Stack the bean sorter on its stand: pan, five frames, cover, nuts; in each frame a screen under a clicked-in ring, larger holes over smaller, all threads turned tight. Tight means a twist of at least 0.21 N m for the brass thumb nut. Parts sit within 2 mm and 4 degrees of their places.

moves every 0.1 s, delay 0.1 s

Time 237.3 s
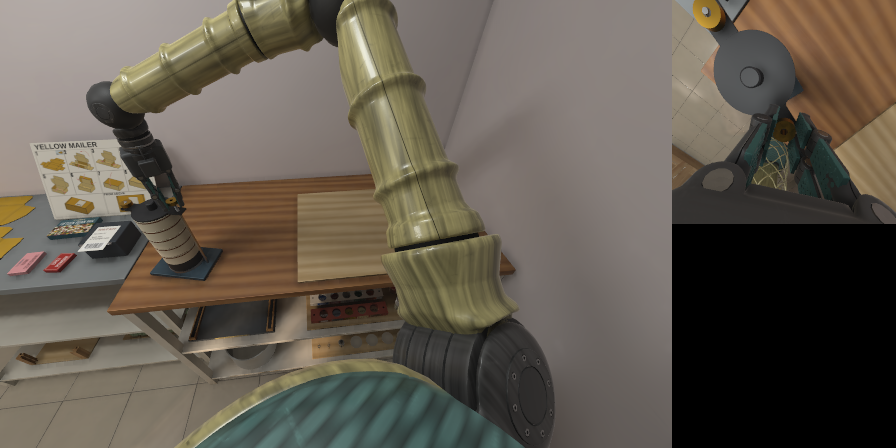C543 R396601380500600500583500556024e509503373 E456543

R500508500
R499509500500503500507
R500506499500522500500
R500501499500542500500e492484486
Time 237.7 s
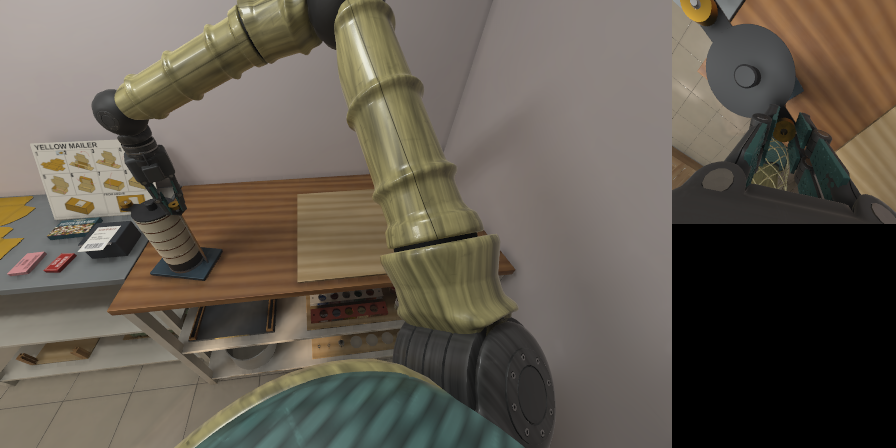C543 R396605380500600500586500551024e508502372 E456543

R499499499500551500500
R499499499500553500500
R499499499500553500500
R499499499500553500500
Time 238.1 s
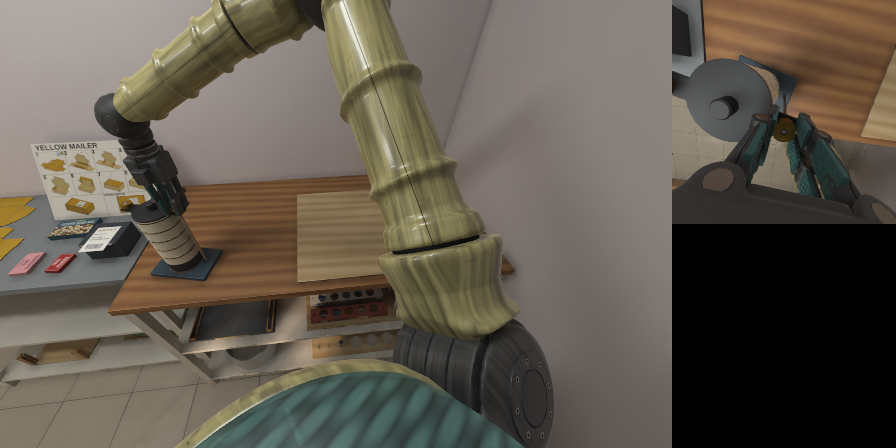C543 R396606380500600500597500476024e502494363 E456543

R499500499500552500500e485482474
R499500499500552500500
R499500499500553500500
R499500499500553500500
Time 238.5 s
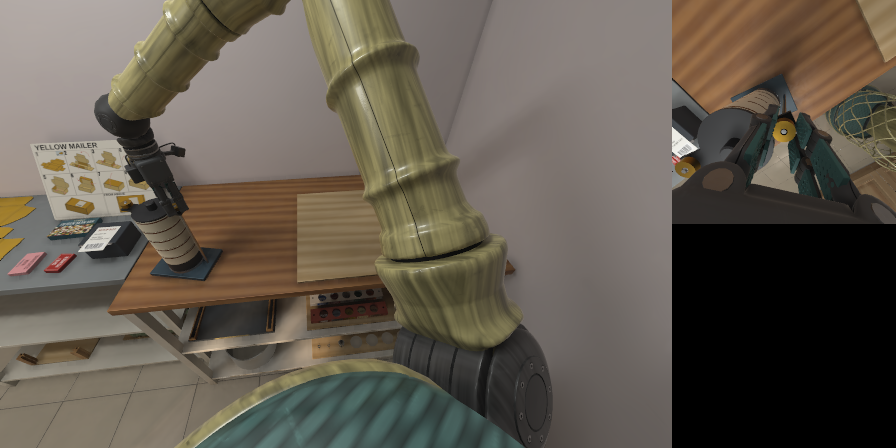C543 R396605380499600500551500414024e495485351 E456543

R499500499500553499500
R499500499500553499500
R499500499500553500500
R499500499500552500500e477492468
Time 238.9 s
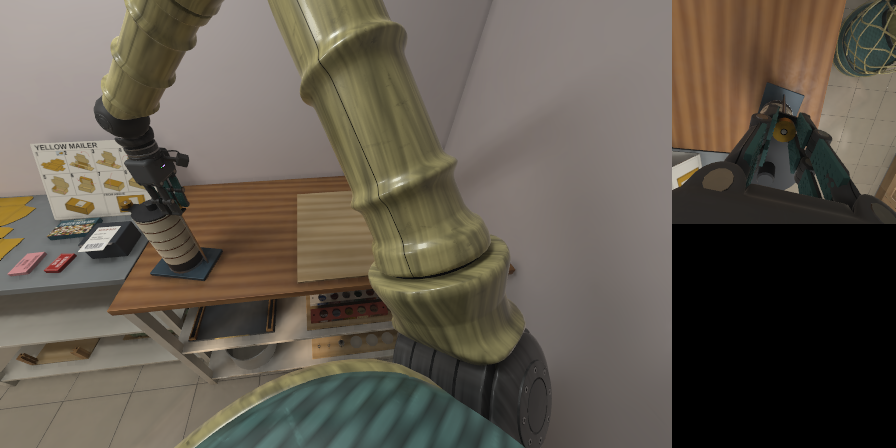C543 R396605380500600500472500404024e486480336 E456543

R499500499500552499500
R499500499500553500500
R499500498500553500500
R499500499500552500500
